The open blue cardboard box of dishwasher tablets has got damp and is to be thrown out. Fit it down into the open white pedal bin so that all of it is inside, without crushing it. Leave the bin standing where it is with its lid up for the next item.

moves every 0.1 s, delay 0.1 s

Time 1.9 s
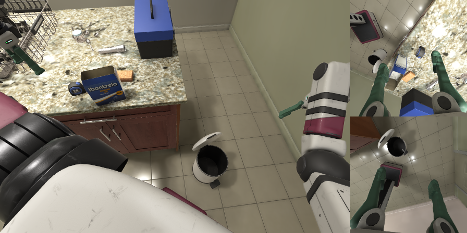C559 R609624315500600500586500450100e577586266 L371598359500600500414500550100e395538301

hold
R504498499 L502500500500498500500
R510496498501501498500 L504501501500494499500
R517493496501503497500 L509503503500486498500
R524490494502504496500 L515505505500478498500
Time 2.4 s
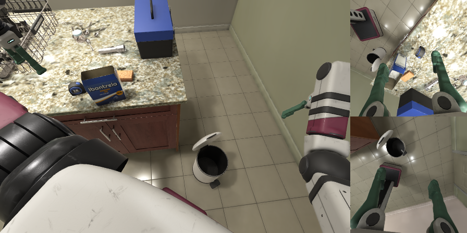C559 R612623315502600501586499449100e578585265 L372598359501600500410501544100e395539301

R529487494502504495500 L519506507499473497500
R530487493502504495500 L521507507499470496500
R528487492502504496500 L522507508498468496500
R525487492502504496500 L522507508498468496500
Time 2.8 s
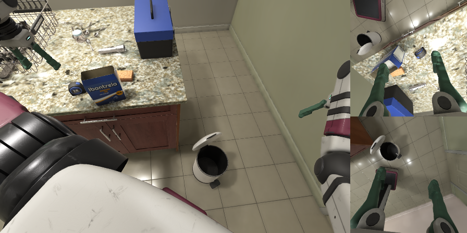C559 R624617312509600503582495443100e584583263 L380601362506600500400506503100e395542302

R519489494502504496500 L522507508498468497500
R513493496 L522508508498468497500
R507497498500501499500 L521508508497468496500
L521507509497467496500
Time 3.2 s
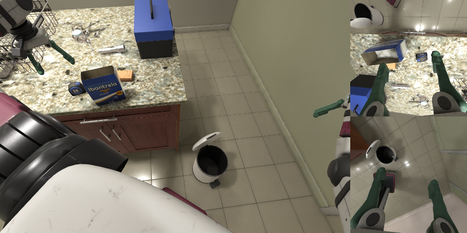C559 R631613309513599505579493439100e589581262 L390604366510599500411509456100e396547304

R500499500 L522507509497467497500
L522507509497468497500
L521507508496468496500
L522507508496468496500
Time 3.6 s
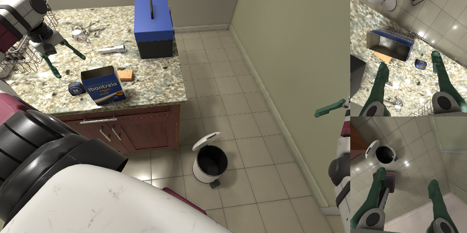C559 R632613309513599505579492439100e589580262 L400608370515599501443510418100e398552306

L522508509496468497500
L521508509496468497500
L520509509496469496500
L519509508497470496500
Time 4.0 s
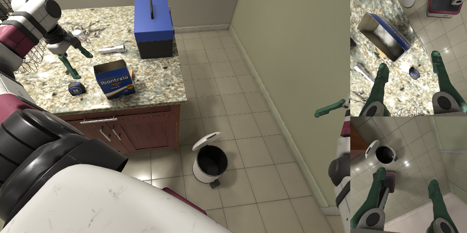C559 R632613309513599505579492439100e589580262 L409611373519598503488506401100e401558309

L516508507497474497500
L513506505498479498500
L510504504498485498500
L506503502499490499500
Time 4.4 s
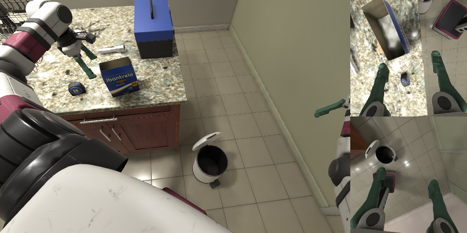C559 R632613309513599505579492439100e589580262 L416614376521598506525501403100e403563310

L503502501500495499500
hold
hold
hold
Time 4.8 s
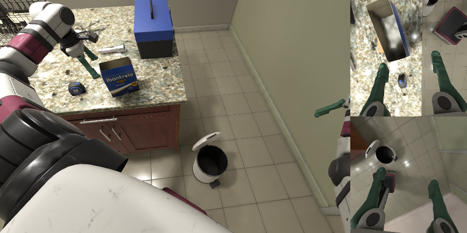C559 R631613309513599505579492439100e589580262 L417615377522597507531500405100e403564310

hold
L503499504
L507499510500499501500
L512500516
L516500521499498500500
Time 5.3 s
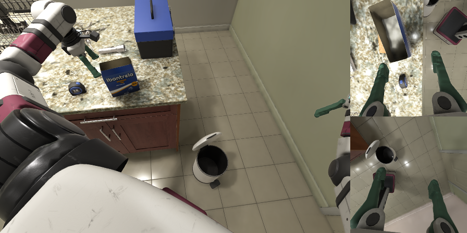C559 R632613309513599505579492439100e589580262 L418615379521597507531500405100e406566313

L519502522
L519506521500498501500
L516513516
L513520510
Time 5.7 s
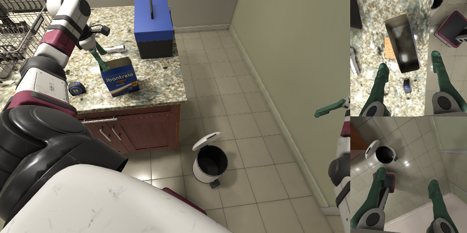C559 R632613309513599505579492439100e589580261 L426616388521598507534499406100e420570322

L510523505
L508523503
L506520502
L505516502
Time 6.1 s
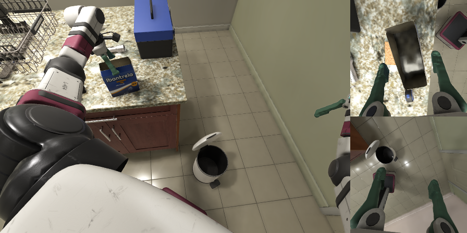C559 R631613309513599505579492439100e589580262 L431626391521598507534499406100e428574325

L503510502
L503506501
hold
R500500499
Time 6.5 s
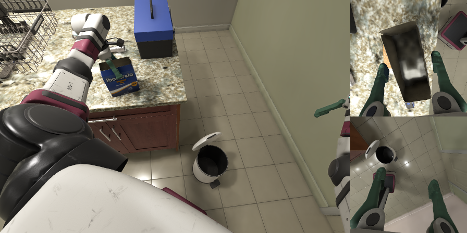C559 R631613309513599505579492439100e589580262 L432631392521598507534500406100e432576326

hold
L499500500500500500469
hold
hold
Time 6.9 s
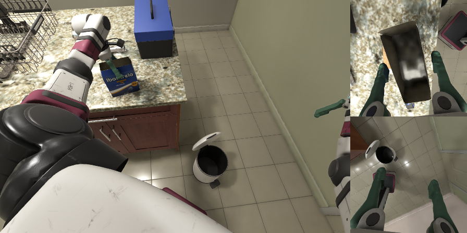C559 R632613309513599505579492439100e589580262 L432631392520598507534500406100e432576326

hold
hold
hold
hold
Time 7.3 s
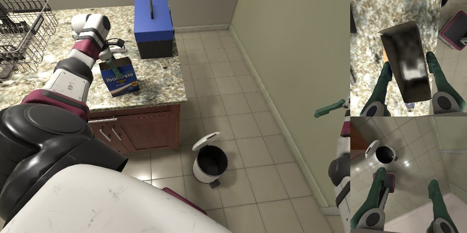C559 R632613309513599505579492439100e589580262 L432631392520598507534500406076e432576326

hold
hold
L500498501
L500495500
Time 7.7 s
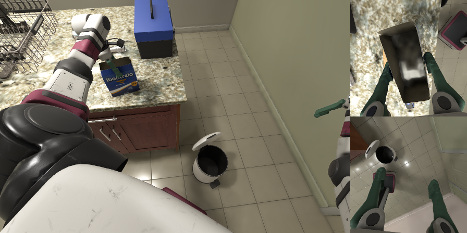C559 R632613309513599505579492439100e589580262 L432631392521598507534500406071e432576326

L500488500
L500481500
L500477499
L501475497
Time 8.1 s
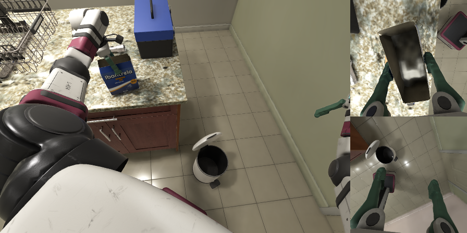C559 R632613309513599504579492439100e589580261 L433626391521598507534500406071e430575325

L500480498
L500488499
L501494500
L500496500
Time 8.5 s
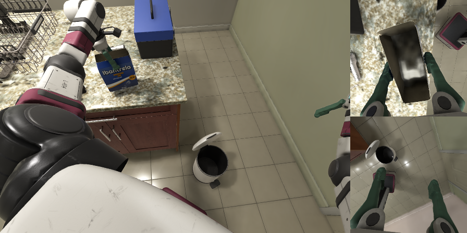C559 R632613309513599505579492439100e589580261 L432620392521598507534500406071e428572326

hold
hold
hold
hold
